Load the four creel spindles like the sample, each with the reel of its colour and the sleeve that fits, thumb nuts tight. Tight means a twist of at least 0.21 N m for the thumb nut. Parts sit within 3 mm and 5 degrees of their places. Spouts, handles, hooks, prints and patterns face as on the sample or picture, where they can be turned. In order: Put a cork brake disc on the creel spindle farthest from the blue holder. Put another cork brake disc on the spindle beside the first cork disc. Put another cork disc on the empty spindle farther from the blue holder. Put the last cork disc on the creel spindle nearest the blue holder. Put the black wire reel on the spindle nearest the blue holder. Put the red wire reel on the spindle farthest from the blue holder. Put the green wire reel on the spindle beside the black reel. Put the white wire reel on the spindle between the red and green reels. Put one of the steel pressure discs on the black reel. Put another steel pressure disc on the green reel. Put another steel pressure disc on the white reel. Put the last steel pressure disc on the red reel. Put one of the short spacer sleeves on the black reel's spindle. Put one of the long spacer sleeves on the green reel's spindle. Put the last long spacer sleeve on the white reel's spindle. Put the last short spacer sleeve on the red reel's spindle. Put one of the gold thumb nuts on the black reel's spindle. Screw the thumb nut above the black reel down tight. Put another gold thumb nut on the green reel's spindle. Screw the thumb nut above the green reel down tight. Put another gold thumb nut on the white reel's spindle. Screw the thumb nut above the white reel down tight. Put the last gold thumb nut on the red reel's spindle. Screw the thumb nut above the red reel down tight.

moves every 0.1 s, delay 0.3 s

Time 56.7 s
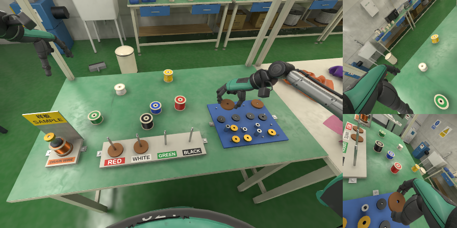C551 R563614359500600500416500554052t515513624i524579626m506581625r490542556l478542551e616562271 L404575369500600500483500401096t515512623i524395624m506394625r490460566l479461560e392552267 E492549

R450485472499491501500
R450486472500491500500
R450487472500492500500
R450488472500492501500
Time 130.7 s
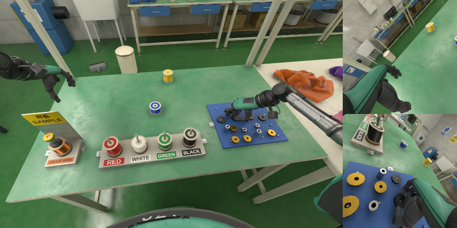C551 R580639357500600500409500543020t516522607i517570608m506544570r490540562l479539556e611571270 L400600359499600500483500401075t515498625i523409625m507409625r490460566l478461559e387560252 E492549

R482473490500497500500t500505498i501494498m500500497l500501498
R470471483500496500500t500506498i501493498r500501498e513486492
R460472477500496500500t500507497i501492497m500501498r500501498l500501498
R456474475500496501500
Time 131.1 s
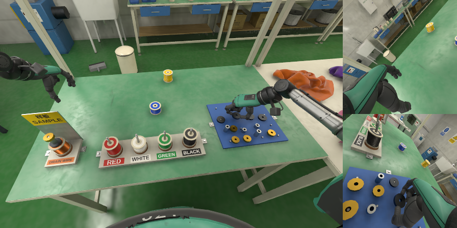C551 R579633357500600500409500542020t517522607i517570608m506544566r490540559l479540554e613569268 L400600359499600500483500401075t515498625i523409625m507409625r490460566l478461559e387560252 E492549

R455477475499495501500t500508498r500501499
R455479475499495500500i501492497r500502499
R454480475500495500500
R454480474500495501500t501508497
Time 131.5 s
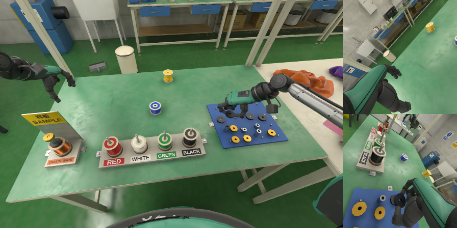C551 R565622349500600501407500537020t517522607i517570608m506544563r490541557l478541551e618564265 L400600359499600500483500401075t515498625i523409625m507409625r490460566l478461559e387560252 E492549

R454481474500495501500
R453483474499495500500
R455487475499496500500
R459491477500497501500
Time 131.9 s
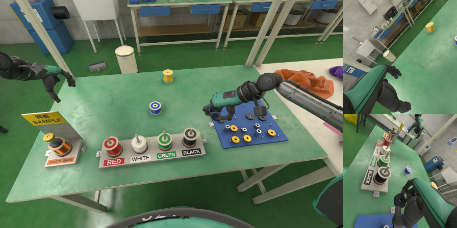C551 R546614339500600501405500531020t516522607i517570608m506545563r490543556l478541551e618563265 L400600359499600500483500401075t515498625i523409625m507409625r490460566l478461559e387560252 E492549

R469499482500498501500
R479507488500498500500
R489509494
hold
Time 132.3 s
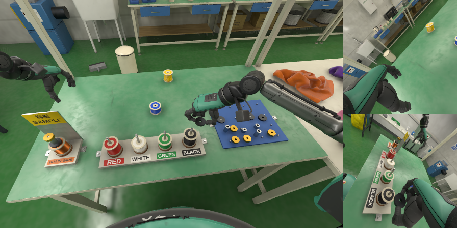C551 R529608329500600500403500526020t517522607i517570608m506545563r490543556l478541551e614567269 L400600359499600500483500401075t515498625i523409625m507409625r490460566l478461559e387560252 E492549

hold
hold
R502501500
R502503500
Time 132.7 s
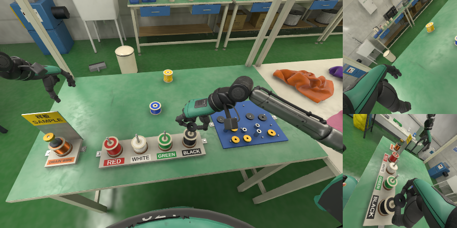C551 R523611326500600500403500524020t517522607i517570608m506545563r490543556l478541551e611570270 L400600359499600500483500401075t515498625i523409625m507409625r490460566l478461559e387560252 E492549

R501504501
R500505501
R500505501500503500500
R500507499500506500500
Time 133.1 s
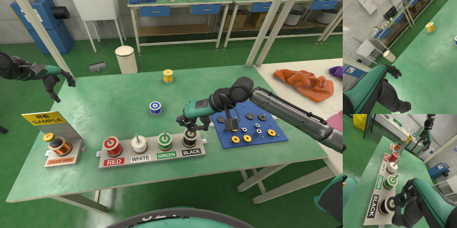C551 R523612326500600500403500524020t517522607i517570608m506545563r490543556l478541551e611570270 L400600359499600500483500401075t515498625i523409625m507409625r490460566l478461559e387560252 E492549

R500507499500512500500
R500507499500517500500
R500505500500520500500
R500505500500519500500
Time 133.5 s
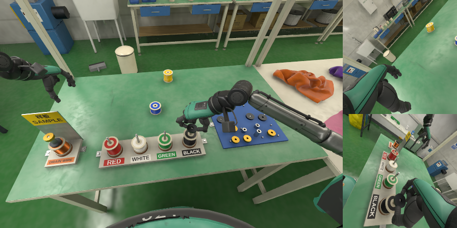C551 R523614326500600500404500529020t517522607i517570608m506545563r490543556l478541551e611571269 L400600359499600500483500401075t515498625i523409625m507409625r490460566l478461559e387560252 E492549

R500509500500517500500
R500513499500514500500
R500513499500508500500
R500511499
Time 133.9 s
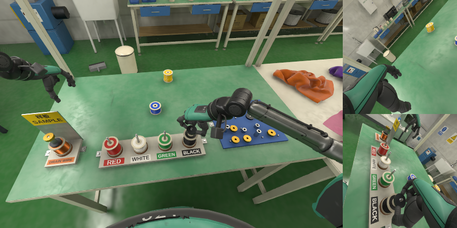C551 R523617326500600500415500553020t517522607i517570608m506545563r490543556l478541551e612572265 L400600359499600500483500401075t515498625i523409625m507409625r490460566l478461559e387560252 E492549

hold
R500503500
R500500500
hold
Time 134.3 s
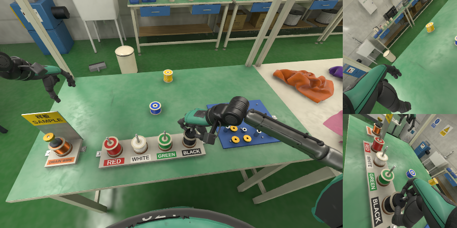C551 R523622326500600500421500561020t517522607i517570608m506545563r490543556l478541551e611574263 L400600359499600500483500401075t515498625i523409625m507409625r490460566l478461559e387560252 E492549

hold
Rt500504499i501496499
Rt499500500i500499500
Rt500499500i500501500
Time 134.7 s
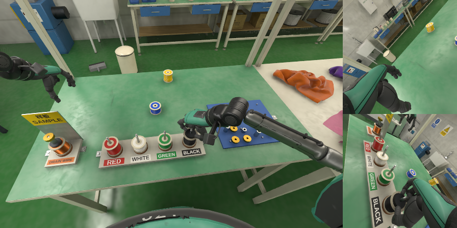C551 R523622326500600500421500561020t517522607i517570608m506545563r490543556l478541551e611575263 L400600359499600500483500401075t515498625i523409625m507409625r490460566l478461559e387560252 E492549

Rt500498500i500501500
Rt500497500i500502500
Rt500497500i500503500
Rt499494501i499507500m500500502r500500503l500500502
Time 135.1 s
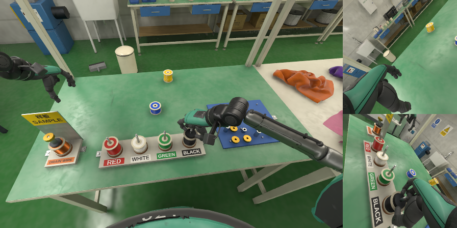C551 R523622326500600500421500561022t517521607i517571608m506545563r490543556l478541551e611575263 L400600359499600500483500401075t515498625i523409625m507409625r490460566l478461559e387560252 E492549

Rt499496500m500499508r500499504l500499503
Rm500500508r500498507l501498506
Rt499500500m500500506
R503495502t500500499m500500507r499500503l500500503
R507486505500498500500t500501500m500501507r500500502l500500502
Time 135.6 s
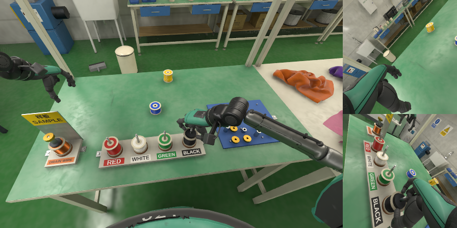C551 R523622326500600500421500561030t516516608i516577608m506544566r490542558l478541553e611575263 L400600359499600500483500401075t515498625i523409625m507409625r490460566l478461559e387560252 E492549

R518484513500495500500t501500500m500500504r500500502l500500502
R532492524500492500500i500499500m500500499r500499503
R543502532500490500500
R547509535500487500500
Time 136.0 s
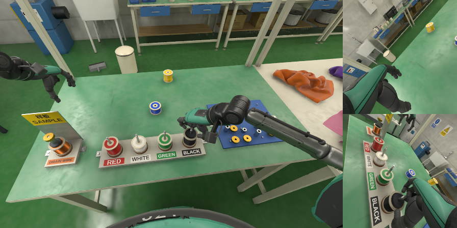C551 R525619327500600500420500559030t516516607i516579608m506544577r490541564l478540558e613572264 L400600359499600500483500401075t515498625i523409625m507409625r490460566l478461559e387560252 E492549

R547513536501486500500
R546517535501485500500
R544521533500486500500
R541525531500487500500
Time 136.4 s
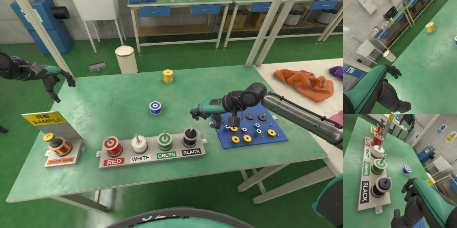C551 R539619338500600500413500549030t516516607i516578608m506544575r490540566l478539559e616567265 L400600359499600500483500401075t515498625i523409625m507409625r490460566l478461559e387560252 E492549

R532529524501489500500
R520531515501492500500
R509529506
R503521502500498499500
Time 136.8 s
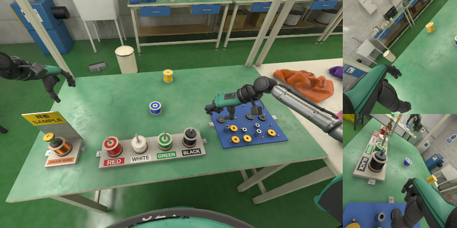C551 R559629352500600499404500529030t516516607i516578608m506544575r490540566l478539559e610570272 L400600359499600500483500401075t515498625i523409625m507409625r490460566l478461559e387560252 E492549

R500512500
R500505500
hold
Rt499500500
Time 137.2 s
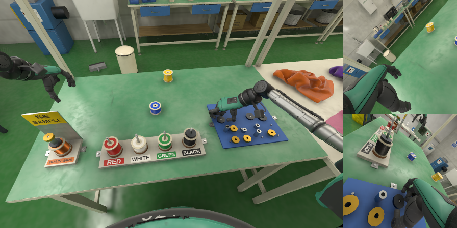C551 R562639355499600499403500524030t516516607i516578608m506544575r490540566l478539559e606573274 L400600359499600500483500401075t515498625i523409625m507409625r490460566l478461559e387560252 E492549

Ri500501500
Rt499502499i500498499
Rt500504499i500495500
Rt500505499
Rt501505500i501495501
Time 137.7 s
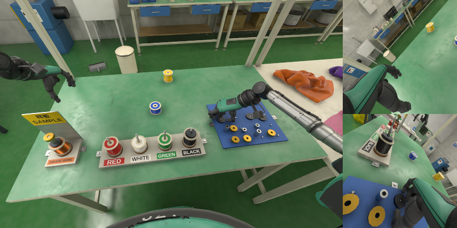C551 R562639355500600500403500524030t516516607i516578608m506544575r490540566l478539559e606573274 L400600359499600500483500401075t515498625i523409625m507409625r490460566l478461559e387560252 E492549

Ri501495500
Ri501495500
Rt500497500i500498500
Rt500500499i500498500m500500499r500500499
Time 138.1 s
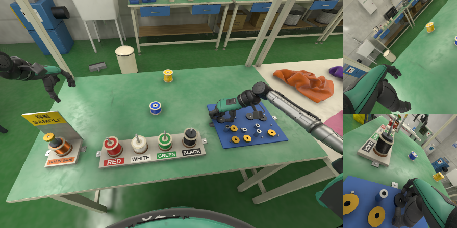C551 R562640355500600500403500523021t516521606i517572607m506544575r490540566l478539559e606573274 L400600359499600500483500401075t515498625i523409625m507409625r490460566l478461559e387560252 E492549

Rt500504499i500496499m500500497r500500497l501500498
Rt500507499i501493498
R500499499m500500497r500500497l501501497
R500496499t501507499i501492498m500500497r500500497
R500492500t501508498m500500497l501500498
R500488500i501491497m500500497r500500497l500500498
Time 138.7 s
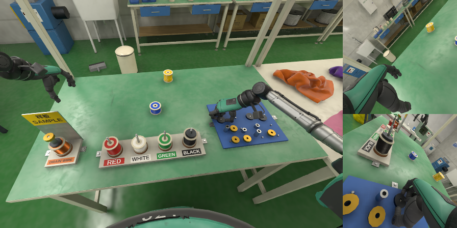C551 R562640355500600500403500524020t516522606i517570607m506544572r490540564l479539558e606573274 L400600359499600500483500401075t515498625i523409625m507409625r490460566l478461559e387560252 E492549

R499485499m500500497l500500498
R492479496
R483473492m500500497r500501497l500501498
R471469485
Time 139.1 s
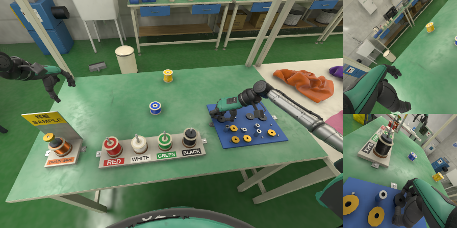C551 R562637355500600500403500524019t517522607i517570608m506544568r490540560l479540555e607572274 L400600359499600500483500401075t515498625i523409625m507409625r490460566l478461559e387560252 E492549

R460469479m500500497l500501498
R454471476e506494498
R451473475m500501498r500501499l500501499
R451475475
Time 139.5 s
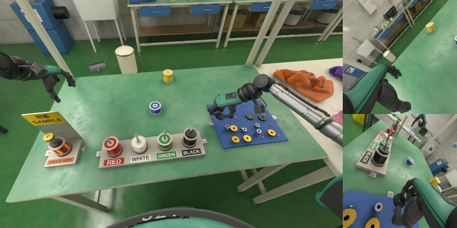C551 R556628352500600500403500524019t517522607i517570608m506544565r490541558l478541553e610570272 L400600359499600500483500401075t515498625i523409625m507409625r490460566l478461559e387560252 E492549

R450476474
R450476475r499501499
R449478474
R449480474
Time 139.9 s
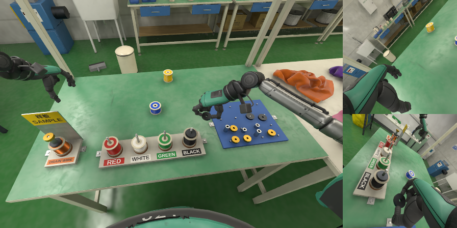C551 R537617342501600500403500524020t517522607i517570608m506545563r490542557l478542551e611569272 L400600359499600500483500401075t515498625i523409625m507409625r490460566l478461559e387560252 E492549

R450483473
R452490475
R457498478
R470510485
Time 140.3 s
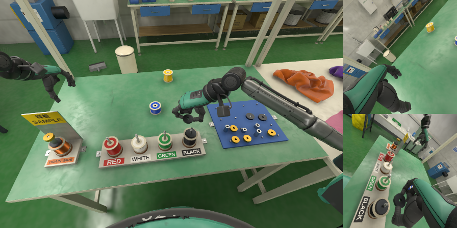C551 R517608332500600500403500524020t517522607i517570608m506545563r490542556l478542551e605572277 L400600359499600500483500401075t515498625i523409625m507409625r490460566l478461559e387560252 E492549

R483517491
R494515496
hold
R500501500
